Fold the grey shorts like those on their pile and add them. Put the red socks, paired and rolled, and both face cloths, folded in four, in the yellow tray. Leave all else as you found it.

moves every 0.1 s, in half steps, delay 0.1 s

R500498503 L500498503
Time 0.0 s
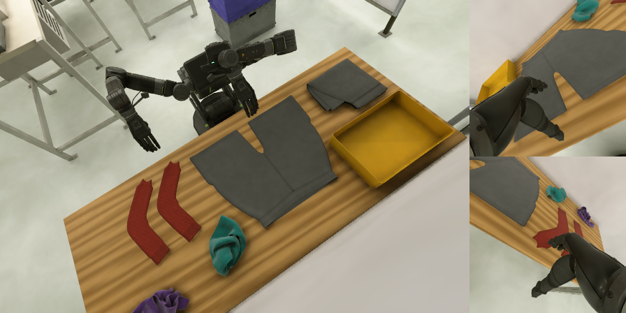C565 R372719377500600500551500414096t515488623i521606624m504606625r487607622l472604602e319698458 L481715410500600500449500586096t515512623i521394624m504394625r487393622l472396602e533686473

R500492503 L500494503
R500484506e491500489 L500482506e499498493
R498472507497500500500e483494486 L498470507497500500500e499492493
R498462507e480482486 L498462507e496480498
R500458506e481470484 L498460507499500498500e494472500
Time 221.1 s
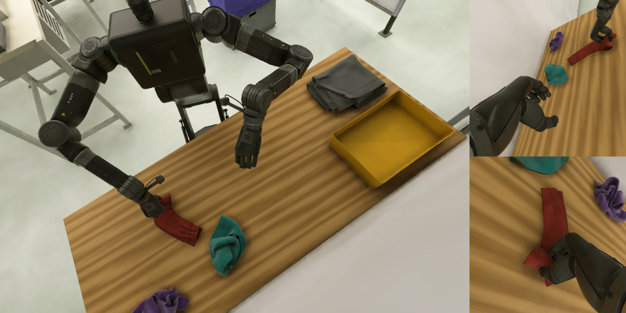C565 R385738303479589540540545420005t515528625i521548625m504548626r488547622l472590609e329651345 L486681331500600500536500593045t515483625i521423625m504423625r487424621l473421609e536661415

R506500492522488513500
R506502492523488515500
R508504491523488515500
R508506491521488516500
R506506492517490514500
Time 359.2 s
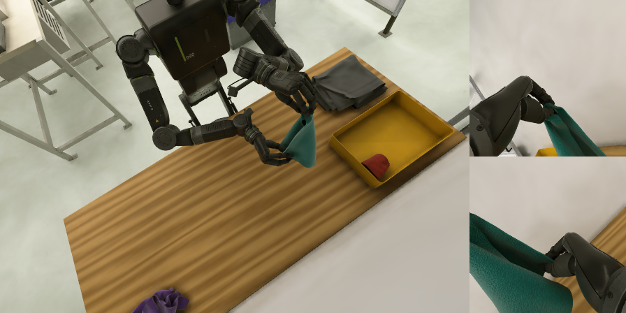C565 R523684330598507481482483403000t513538626i519552626m505551626r488547622l472549609e404685357 L531633339557564449452577542000t511463625i521449626m505447626r487453622l472451610e529671422

R482496497488472502500 L495498510500506500500
R480496496488472502500e457476474 L496500511500506500500
R482494497487472500500 L496500511500504500500
R482494497487472500500 L496498511500504500500
R480496496487472503500 L496498511500504500500
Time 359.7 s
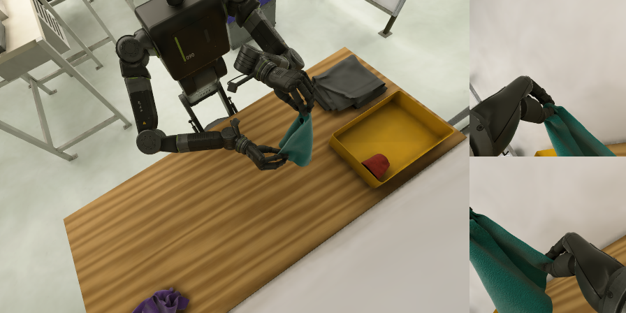C565 R519683330600508506508472404000t513537626i519551626m505551626r488547622l472549609e393680351 L530633341555564447454577545000t511463625i521448626m505447626r487453622l472451610e531672425

R479494494487472503500 L498500510500504500500
R480492496488472502500 L499502511500504500500
R482494497488472502500e479496497 L499502511500506500500
R483494496488474502500e483476486 L499500511500506500500
R482494494488474502500e492450472 L499500511500504500500
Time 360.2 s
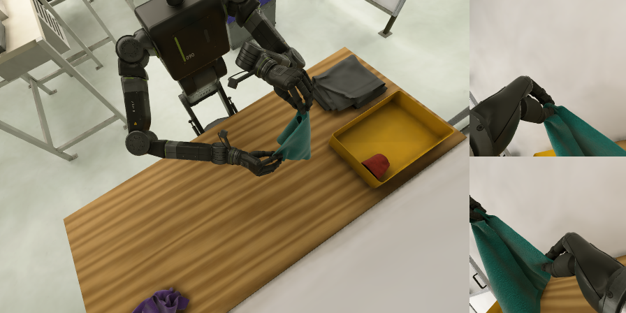C565 R514682329595512530532462413000t513537626i519551626m505550626r488547622l472549609e385676349 L530634344552564444456576547000t512463625i521448626m505447626r487453622l472451610e532674427

R483492496488472502500 L498502513499504498500
R482492497488472502500 L500502513499504498500
R482492500487472503500 L500502513500504500500
R480490498486474502500 L500502513500506500500
R480490498484480503500 L500502513500506500500
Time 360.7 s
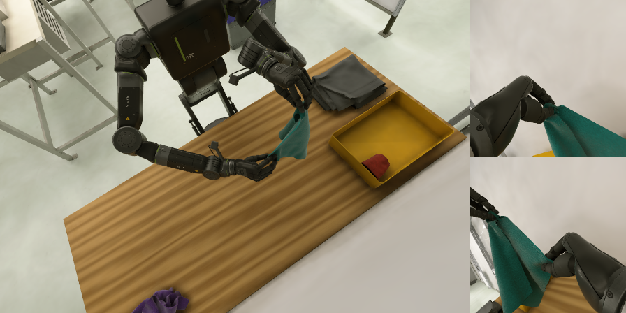C565 R508681328583520552554453431000t513537626i519551626m505550626r488547622l472549609e387658341 L529635346550564441459577549000t512463625i521448626m505447626r487453622l472451610e534676431

R480490501481490503500 L500502513501508502500
R477488501479500503500 L502504514501510502500
R477488501477504504500 L503506513500510500500
R476486499476504502500 L505506515500510500500
R476484499476504502500 L506508516503512500500
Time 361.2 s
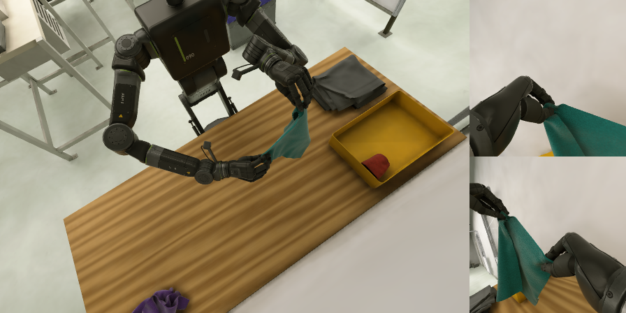C565 R503678328583531547556442440000t513537626i519551626m505550626r488547622l472549609e381653340 L530638348544565438462576553000t512463625i521448626m505447626r487453622l472451610e537678436

R476484499476504502500 L506508516503512500500
R476482499476504502500 L506510513500510500500
R474482501476504502500 L506512513500510500500
R474482501476504502500 L505510515501510502500
R476482499476504502500 L505510515501510502500e519502531
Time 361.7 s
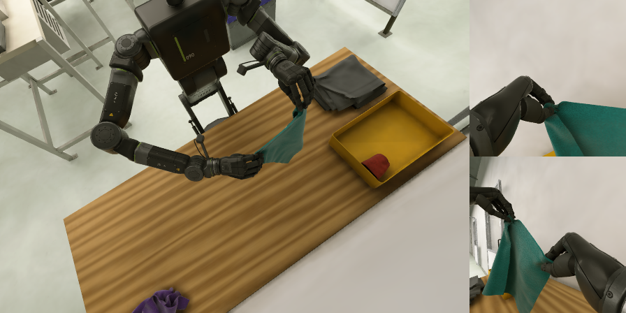C565 R496674327583542535555431452000t513537626i519552626m505550626r488547622l472549609e372650340 L530641351537566435467575558000t513463625i521448626m505448626r487453622l472451610e540681444

R477482501477504504500 L503510513500510500500
R479482503480508507500 L503512513502510499500
R479482503484514509500 L503512513503508500500
R480482504485518510500 L502512512503508500500
R481484506485518510500 L501510510500506500500
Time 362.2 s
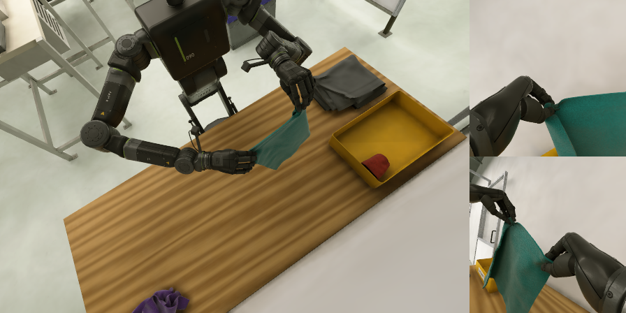C565 R491670327583554517555427460000t513537626i519552626m505550626r488547622l472549609e364652343 L530646354530568433473574562000t513463625i521448626m505448626r487453622l472451610e543682451

R481482506486518512500 L501512510500506500500
R481482506486520512500 L501512510503508500500
R481482506485520513500 L502514512503508500500
R483482504486520512500 L501514510502506499500
R484480503486520512500 L501514510502506499500
